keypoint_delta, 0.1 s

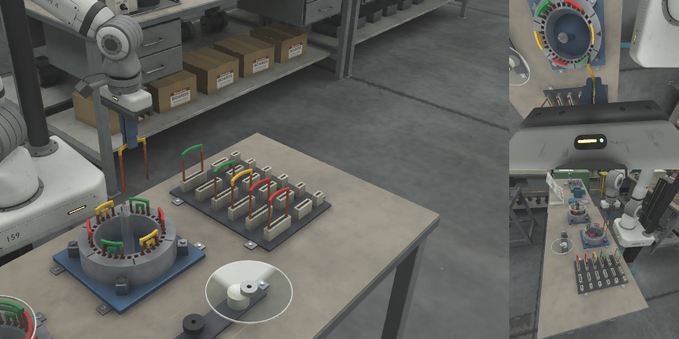R -241 593 1031, 0 100 1, -75 -1 67, 4. Camera 1675, 2 54 84, 100 -3 0

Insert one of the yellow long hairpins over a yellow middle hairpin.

R463499463494501502501501496
